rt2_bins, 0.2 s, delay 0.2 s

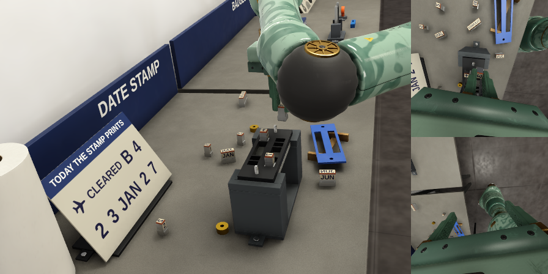R 388 -181 363, 0 -1 -100, -71 -71 1, 110. L 315 400 189, 1 0 -100, -87 -49 -1, 13. Base. Camera -256 892 535, 78 -42 -47, -54 -83 -14

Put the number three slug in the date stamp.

0 128 128 128 128 128 128 0 125 133 125 128 128 131 238 128 128 128
